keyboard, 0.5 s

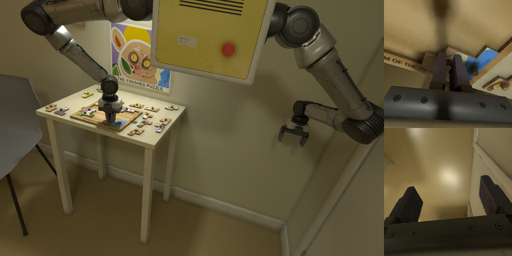R 566 533 947, 0 100 0, 98 0 -21, 94. L -310 552 970, 0 100 0, 100 0 -2, 10. Base. Camera 1340, 7 49 87, 99 -14 0

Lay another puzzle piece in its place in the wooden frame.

L> d2 f3 s3 z15
